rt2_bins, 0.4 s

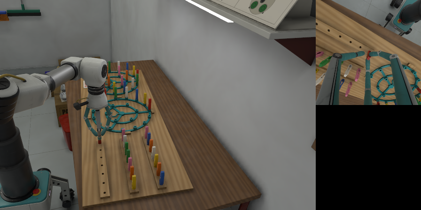R 447 -260 76, 0 0 -100, 0 100 0, 16, tips 0 -20 199, 10 3 198, -11 4 199. Base. Camera 436 -1111 769, 24 81 -54, 97 -24 7

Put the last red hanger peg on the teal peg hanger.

0 128 128 145 128 128 128 254 128 128 128 128 128 128 128 128 128 128 128 128
